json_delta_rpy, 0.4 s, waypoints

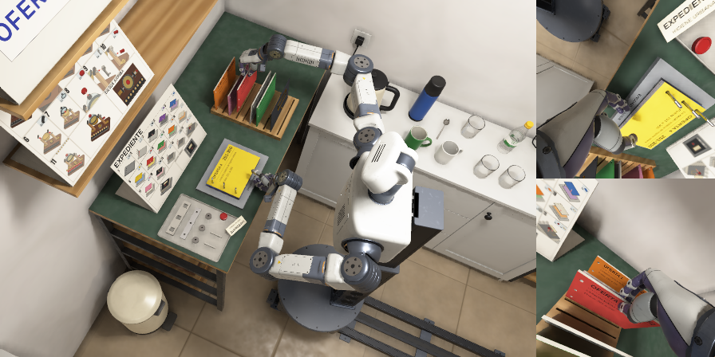R 557 -600 210, 0 0 -100, 98 -22 0, 0, tips 15 40 124, 24 53 125, 6 53 125, -10 42 57, -22 41 51. L 437 -205 71, 79 -52 -31, 29 -12 95, 50, tips 15 -20 124, 24 -83 126, 6 -88 127, -10 -41 66, -21 -39 60. Camera 398 645 1703, -1 -46 -89, -98 -17 10

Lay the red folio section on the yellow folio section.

{"right": {"position": {"x": -6.3, "y": 25.2, "z": 97.1}, "rotation": {"roll": 1.8, "pitch": 3.8, "yaw": -1.5}, "thumb": {"thumb_x": 5.9, "thumb_y": 40.1, "thumb_z": -25.0}, "index": {"index_x": -6.0, "index_y": -20.6, "index_z": -10.9}, "middle": {"middle_x": -1.4, "middle_y": -20.9, "middle_z": -13.0}, "ring": {"ring_x": 0.0, "ring_y": 0.9, "ring_z": -0.9}, "little": {"little_x": 0.3, "little_y": 0.0, "little_z": -0.1}}, "left": {"position": {"x": -30.2, "y": 29.4, "z": 55.3}, "rotation": {"roll": -3.9, "pitch": -7.2, "yaw": -5.0}, "grip": 0.40, "thumb": {"thumb_x": -0.1, "thumb_y": -0.1, "thumb_z": 0.0}, "index": {"index_x": 0.0, "index_y": 9.0, "index_z": -1.0}, "middle": {"middle_x": 0.0, "middle_y": 13.6, "middle_z": -1.8}, "ring": {"ring_x": -0.1, "ring_y": 0.1, "ring_z": -0.3}, "little": {"little_x": 0.5, "little_y": -0.4, "little_z": 0.1}}}
